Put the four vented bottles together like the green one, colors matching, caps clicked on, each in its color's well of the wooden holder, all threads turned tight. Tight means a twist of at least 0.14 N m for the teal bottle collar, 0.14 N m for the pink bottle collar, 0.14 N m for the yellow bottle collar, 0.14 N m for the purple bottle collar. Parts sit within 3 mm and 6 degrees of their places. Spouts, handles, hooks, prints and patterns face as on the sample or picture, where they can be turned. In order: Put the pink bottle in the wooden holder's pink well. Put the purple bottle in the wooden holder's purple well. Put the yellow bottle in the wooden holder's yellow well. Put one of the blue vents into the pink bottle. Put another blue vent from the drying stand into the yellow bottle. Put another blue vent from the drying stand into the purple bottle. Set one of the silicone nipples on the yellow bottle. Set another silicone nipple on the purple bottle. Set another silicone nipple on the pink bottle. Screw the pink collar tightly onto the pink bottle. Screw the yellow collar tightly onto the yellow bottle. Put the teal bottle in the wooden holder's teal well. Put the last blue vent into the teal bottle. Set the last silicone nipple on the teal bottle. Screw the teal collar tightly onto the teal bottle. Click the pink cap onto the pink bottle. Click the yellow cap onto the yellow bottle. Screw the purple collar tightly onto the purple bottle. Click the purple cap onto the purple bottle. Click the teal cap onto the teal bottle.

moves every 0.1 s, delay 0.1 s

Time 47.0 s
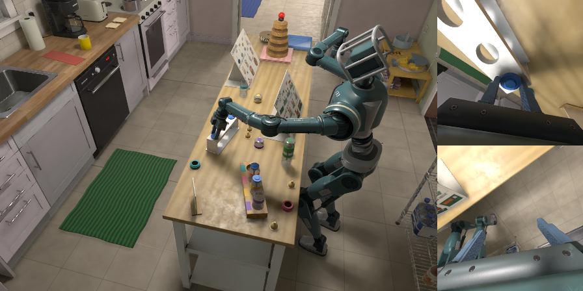C542 R687768736499600500557501582110e636723682 L495804603472596492526499404041e561743553

L500500500500500500493
L500498500500500500493
L500488500
L500474500
L500460500
L500451498
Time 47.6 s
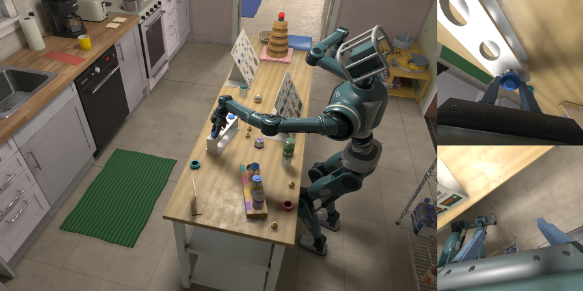C542 R687768736499600500557501582110e636723682 L495797604472596492526499403040e561739552

L504452492
L509458483
L516471470
L522483459500500500500
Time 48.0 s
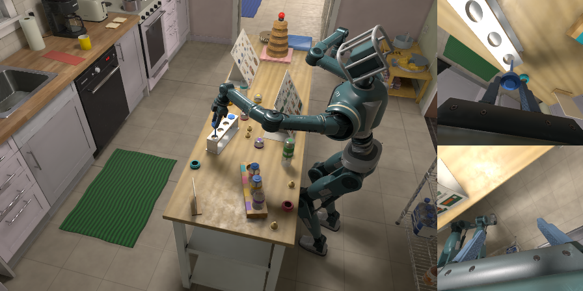C542 R687768736499600500557501582110e636723682 L499776596472596492526499404040e562732543

L525492454
L526495453
L526495453
L526495453
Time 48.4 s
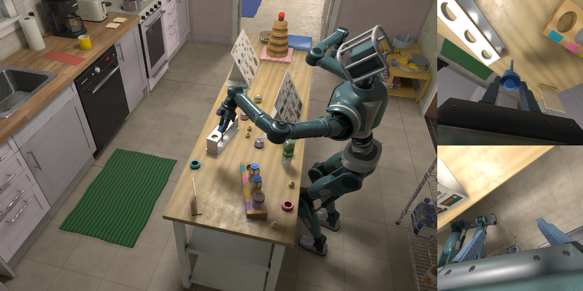C542 R687768736499600500557501582110e636723682 L508773579471595492526500403040e569733521

L525495453
L525494452
L525494453
L526494453
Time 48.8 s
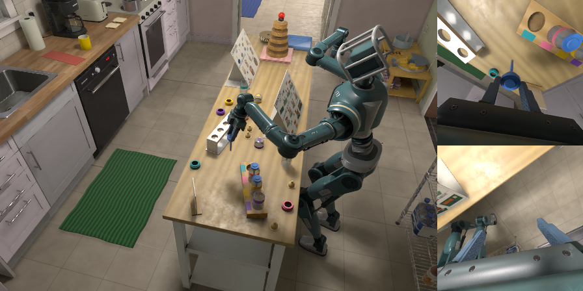C542 R687768736499600500557501582110e636723682 L518770558472596492526500403040e580736503

L526494453
L525494454
L525494453
L525493454
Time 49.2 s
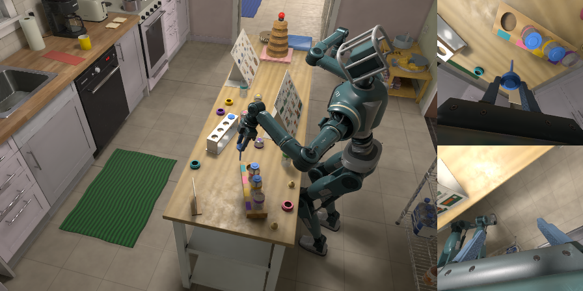C542 R687768736499600500557501582110e636723682 L530767536472596492526500403040e595741489

L525494453e537516480
L525496453e536519483
L526499453e538515485
L525503454e544505485
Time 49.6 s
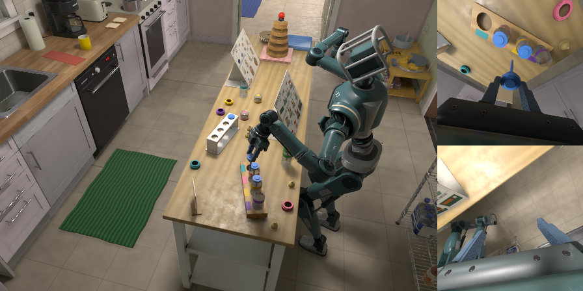C542 R687768736499600500557501582110e636723682 L541765516472596492526500403040e611747481

L523508457e548495486
L520511463e544493490
L515511472
L510508482
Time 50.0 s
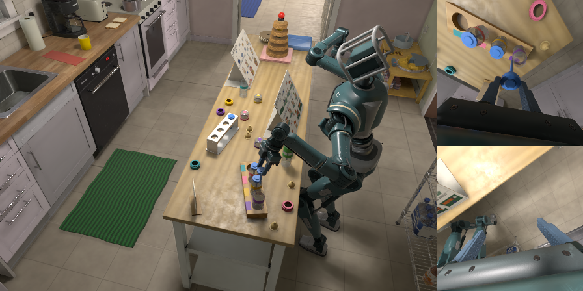C542 R687768736499600500557501582110e636723682 L550769499472596492526500403040e629746476

L505504491
L501501498
hold
hold
